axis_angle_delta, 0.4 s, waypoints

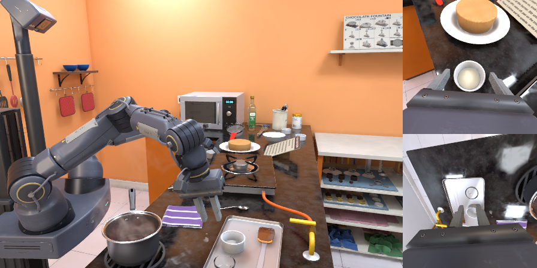R 597 -306 1047, 26 11 -96, -94 26 -22, 28. L 587 727 903, 50 50 -71, 70 -71 0, 94. Base. Camera 608 -990 1430, -5 97 -24, 100 4 -1

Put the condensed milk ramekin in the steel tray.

right position: 0.0 0.0 0.0
left position: 0.3 0.2 -1.4
base: 0.0 0.0 0.0
